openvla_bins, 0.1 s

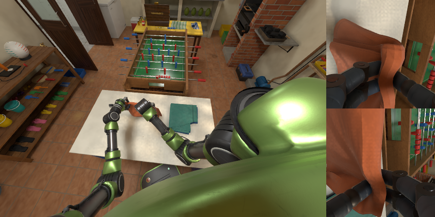R -83 -16 848, 15 -33 93, 4 -94 -34, 3, tips 0 -17 142, 12 3 146, -12 3 147. L -282 -34 870, 11 -10 99, 7 -99 -10, 4, tips 0 18 145, 12 -4 146, -12 -3 146. Base. Head -26 57. Camera 968, 0 -53 -85

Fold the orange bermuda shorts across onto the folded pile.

128 125 125 132 129 129 0 128 128 128 128 128 128 128 128 128 129 125 125 131 129 128 0 128 128 128 128 128 128 128 128 128 128 128 128 128 128
